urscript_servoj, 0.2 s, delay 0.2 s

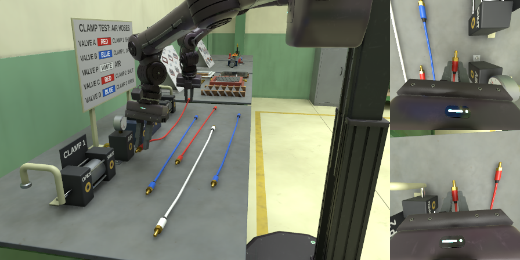R joints 88 40 -122 79 -65 -13 36, 532 -356 64, 9 -33 -94, -99 -9 -6, 14. L joints 74 34 -97 75 -75 -24 36, 543 245 62, 11 24 -96, 99 -13 8, 14. Torso joints 811. Base. Camera 241 1004 382, 18 -93 -32, -98 -19 0
servoj([1.5360, 0.7033, -2.1360, 1.3767, -1.1327, -0.2326, 0.6345]) # right
rq_move(223) # right
servoj([1.2870, 0.5850, -1.6959, 1.3176, -1.3176, -0.4167, 0.6210]) # left
rq_move(223) # left
set_torso([0.811])
set_base([0.000, 0.000, 0.0000])

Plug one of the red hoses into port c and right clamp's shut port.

servoj([1.7473, 0.9197, -2.1564, 1.7299, -1.0840, -0.2800, 0.2839]) # right
rq_move(254) # right
servoj([1.4995, 0.6841, -1.8023, 1.6690, -1.2691, -0.3329, 0.4384]) # left
rq_move(255) # left
set_base([0.000, 0.000, 0.0004])
